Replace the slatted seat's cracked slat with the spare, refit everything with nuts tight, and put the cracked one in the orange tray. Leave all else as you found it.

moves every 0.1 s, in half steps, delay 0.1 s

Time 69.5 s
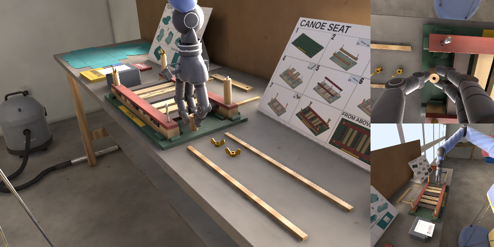C525 R499591452500600500450500587007t500484676i515516678m485513677e497464353

Rt500506498i500495498m500497499
Rt500500501i500499500m500499500
Rt500498500i500501500m500501500
Rt500497500i500503500m500503500
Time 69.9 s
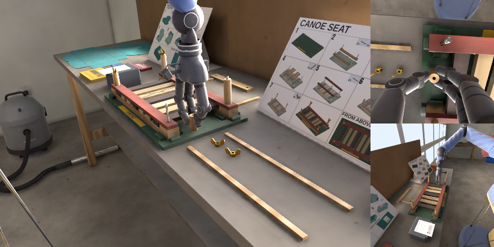C525 R499591452500600500450500587009t500483677i515516678m485514677e497464353

Rt500497499i500504500m500504500
Rt500492499i500508500m500509500
Rt500486500i500514500m500516501
R497492501
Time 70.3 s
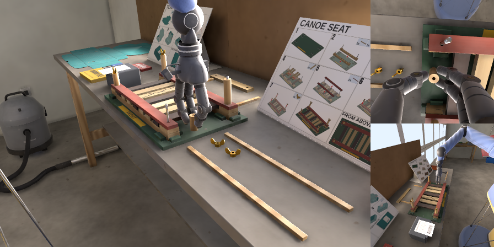C525 R499592452500600500450500587022t500477676i515523678m485521677e497464353

R497472501i500507500
R499446502t500497500i500504500
R509428508i500501500e485466494
R524418519e485460504
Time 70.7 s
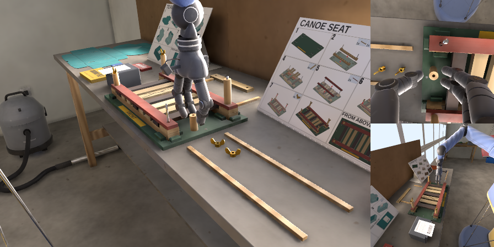C525 R499587452500600500450500587042t500467677i515532678m485532678e496462352

R546414535e489460521
R563412547e490460537
R575416554e494462550
R575426554e496468555
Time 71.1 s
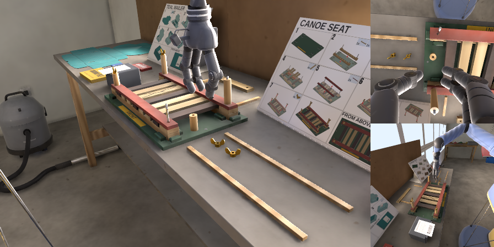C525 R508569459500600501450499587043t500467677i515532678m485532678e493452356

R566450548
R551476537
R532506522
R516524513
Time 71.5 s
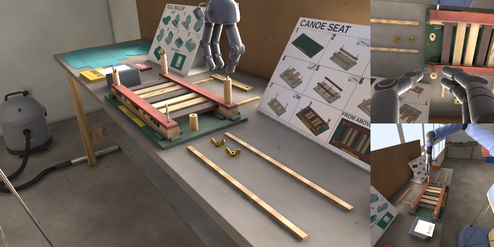C525 R522559468499600500450500587043t500467677i515532678m485532678e492448366

R504522506
hold
R496496500
hold
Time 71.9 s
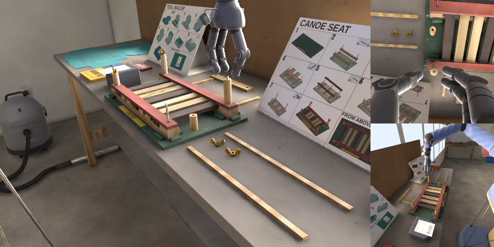C525 R524563470500600500450500587043t500467677i515532678m485532678e494450369

hold
hold
R498512504t500505500i500495500m500494500
R499526506
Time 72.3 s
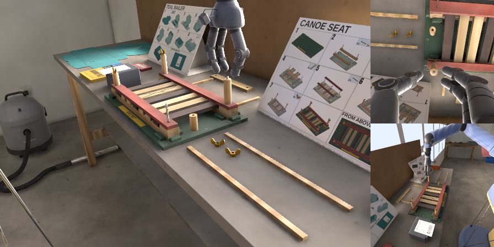C525 R524563470500600500450500587043t500467677i515532678m485532678e494450369

R498534504t500505500i500495500m500494500e509518508
R498532504t500505500i500495500m500494500
R497528501t500505500i500495500m500494500
R497526501t500505500i500495500m500494500
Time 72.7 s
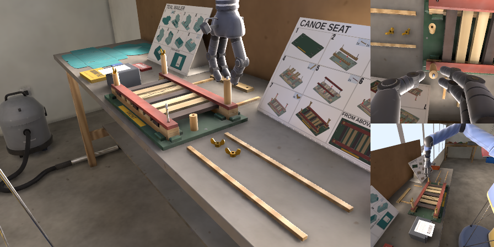C525 R525569471500600500450500587030t500473677i515526678m485525678e495453370

R497516501t500505500i500495500m500494500
Rt500505500i500495500m500494500
Rt500505500i500495500m500494500
Rt500505500i500495500m500494500
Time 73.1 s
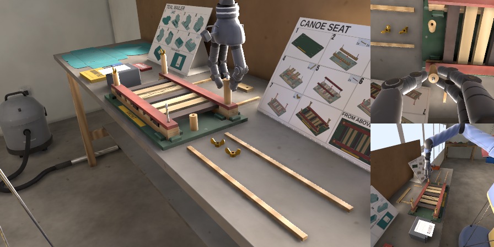C525 R525573471500600500450500587017t500479677i515520678m485518678e496455371

Rt500505500i500495500m500494500
Rt500500499i500499500m500494500
Rt500504498i500497498m500497498
Rt500508496i500494497m500495497
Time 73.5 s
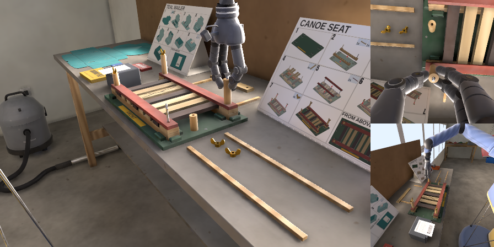C525 R525573471500600500450500587010t500482677i515517679m485512679e496455370

Rt500512496i500492497m500494497
Rt500509497i500494498m500495498
hold
R496492500
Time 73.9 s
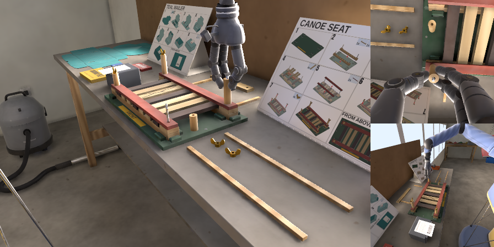C525 R525573471500600500450500587008t500483676i515516678m485512678e496455370

R496472500t500509497i500493498
R497450501m500494498
R497434501e486470498
R497430501m500494497e485466500
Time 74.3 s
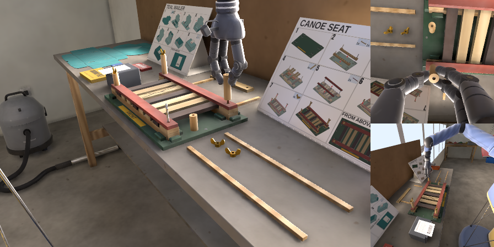C525 R525567471500600500450500587008t500483676i515516678m485512678e494451369

R497430501i500492497e485468500
R497434501t500509496m500493497
R491440496
R483444488t500510496i500491497e475458492
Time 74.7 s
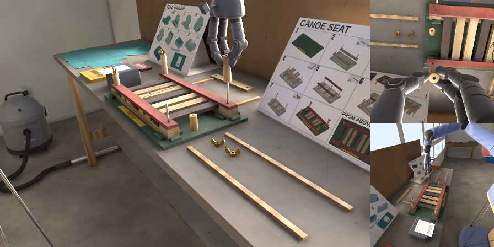C525 R524553471500600500450500587008t500484676i515516678m485512678e491444368

R463464471e470454474
R444480458e476472455
R438498452t500510496m500492497e489498445
R447508457e495510450
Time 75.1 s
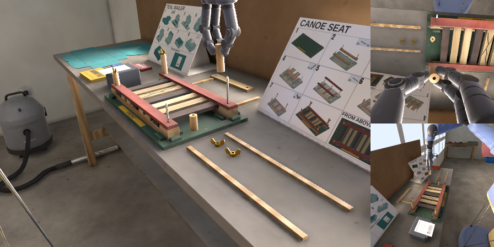C525 R518547465500600500450500587008t500484676i515516678m485512678e486437363

R464522472e505518469
R480534487e510522487
R492538499e513522499
R495538502
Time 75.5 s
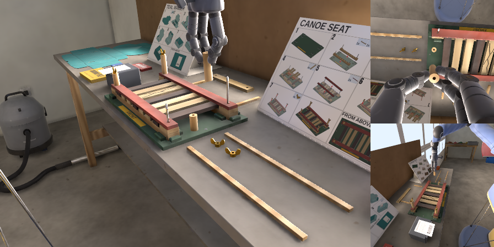C525 R510552459500600500450500587008t500484676i515516678m485512678e486440356

R496534500
R496534498
R496534498e519536497
R497534501e520538498
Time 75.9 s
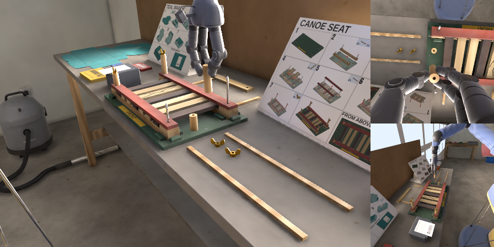C525 R510561459500600500450500587008t500484676i515516678m485512678e489445356

R497534501e517532501
R497534501e513524501
R496534500
R497534501
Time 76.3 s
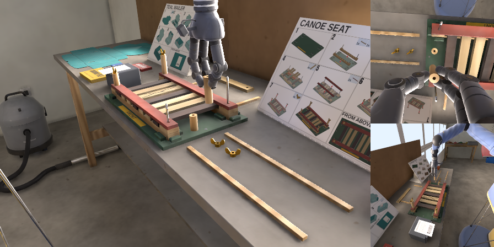C525 R510569459500600500450500587008t500484676i515516678m485512678e492450357

R497534501
R497534501
R497534501
R497534501
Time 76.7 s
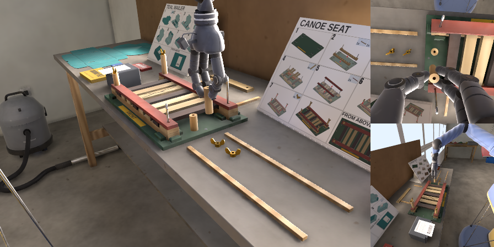C525 R510576459500600500450500587008t500484676i515516678m485512678e494455358

R496534500e509518504
R496530500
R497516501
R497504501i500490496m500493497
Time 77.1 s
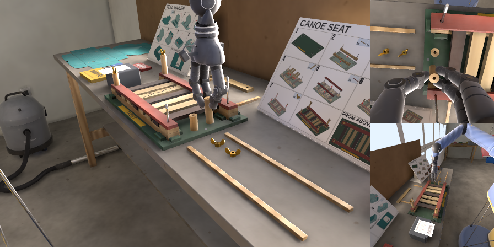C525 R510583459500600500450500587008t500484676i515516678m485512678e496457359

hold
hold
Rt500505498i500495498m500496499
Rt500501500i500500501m500500501
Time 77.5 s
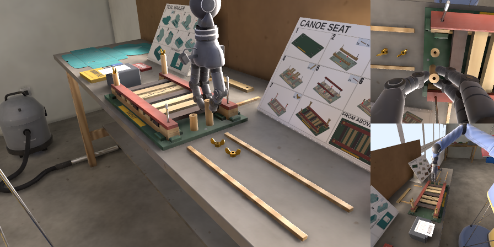C525 R510584459500600500450500587008t500484676i515516678m485512678e496458359

Rt500499500i500502500m500502500
Rt500497500i500503500m500503500
Rt500496499i500504499m500504499
Rt500492500i500508500m500511500
